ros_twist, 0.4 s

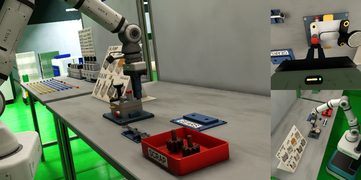R 547 154 89, -1 0 -100, -26 97 0, 12. Camera 355 -971 301, 16 97 -17, 97 -18 -13

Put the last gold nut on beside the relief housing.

twist: {linear: {x: -0.002, y: 0.000, z: 0.001}, angular: {x: 0.00, y: -0.01, z: 0.00}}
gripper: {position: 0.027}
